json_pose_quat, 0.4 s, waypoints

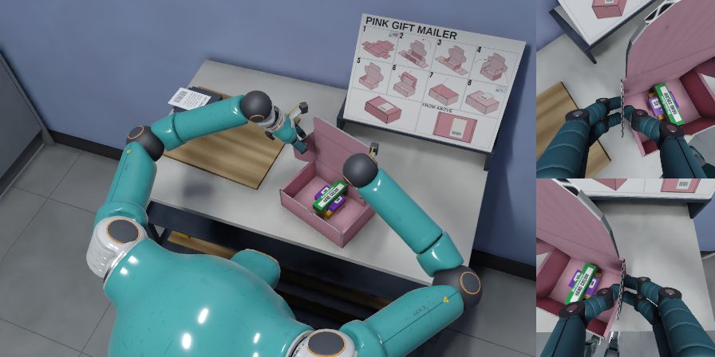R 518 -99 1026, 49 6 -87, 22 -98 5, 0, tips 0 -13 144, 12 4 144, -12 0 146. L 557 114 1028, 42 -26 -87, -58 -81 -4, 0, tips 0 4 143, 12 -11 147, -12 -10 144. Base. Camera -239 -370 2129, 47 37 -80, 52 -85 -8
{"right": {"position": [0.518, -0.099, 1.026], "rotation": [0.002, -0.960, -0.112, -0.256], "gripper": 0.000, "thumb": [0.000, -0.013, 0.144], "index": [0.012, 0.004, 0.144], "middle": [-0.012, 0.000, 0.146]}, "left": {"position": [0.557, 0.114, 1.028], "rotation": [0.059, 0.919, -0.300, 0.250], "gripper": 0.000, "thumb": [0.000, 0.004, 0.143], "index": [0.012, -0.011, 0.147], "middle": [-0.012, -0.010, 0.144]}, "base": [0.000, 0.000, 0.000]}

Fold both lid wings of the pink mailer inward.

{"right": {"position": [0.534, -0.080, 1.024], "rotation": [0.006, -0.953, -0.126, -0.276], "thumb": [0.000, 0.006, 0.135], "index": [0.012, -0.013, 0.136], "middle": [-0.012, -0.017, 0.136]}, "left": {"position": [0.551, 0.109, 1.026], "rotation": [0.043, 0.932, -0.235, 0.271], "thumb": [0.000, -0.013, 0.133], "index": [0.012, 0.012, 0.136], "middle": [-0.012, 0.001, 0.140]}}
